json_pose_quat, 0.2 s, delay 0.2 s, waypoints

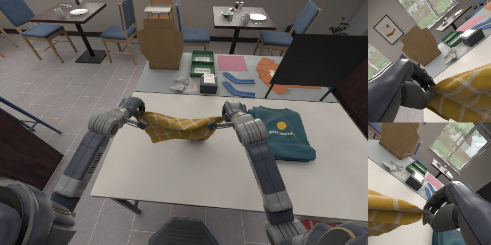R 547 -132 1056, 38 2 -93, 92 6 38, 0, tips 15 44 121, 21 56 125, 4 57 124, -13 53 122, -28 55 109. L 554 240 1039, 41 -4 -91, -91 10 -41, 0, tips 16 -44 122, 21 -57 125, 5 -55 125, -12 -51 122, -28 -53 109. Base. Head 5 52. Camera 108 7 1560, 61 5 -79, 9 -100 0
{"right": {"position": [0.547, -0.132, 1.056], "rotation": [0.134, 0.672, 0.714, 0.140], "gripper": 0.000, "thumb": [0.015, 0.044, 0.121], "index": [0.021, 0.056, 0.125], "middle": [0.004, 0.057, 0.124], "ring": [-0.013, 0.053, 0.122], "little": [-0.028, 0.055, 0.109]}, "left": {"position": [0.554, 0.240, 1.039], "rotation": [0.140, -0.653, 0.728, -0.155], "gripper": 0.000, "thumb": [0.016, -0.044, 0.122], "index": [0.021, -0.057, 0.125], "middle": [0.005, -0.055, 0.125], "ring": [-0.012, -0.051, 0.122], "little": [-0.028, -0.053, 0.109]}, "base": [0.000, 0.000, 0.000], "head": [0.087, 0.907]}

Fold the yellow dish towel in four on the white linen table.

{"right": {"position": [0.539, -0.132, 1.021], "rotation": [0.133, 0.673, 0.714, 0.138], "thumb": [0.017, 0.056, 0.116], "index": [0.020, 0.046, 0.121], "middle": [0.004, 0.053, 0.122]}, "left": {"position": [0.548, 0.241, 0.997], "rotation": [0.144, -0.649, 0.729, -0.162], "thumb": [0.018, -0.057, 0.116], "index": [0.020, -0.045, 0.121], "middle": [0.005, -0.051, 0.123], "ring": [-0.012, -0.052, 0.122], "little": [-0.028, -0.054, 0.109]}, "base": [0.000, 0.000, 0.001]}
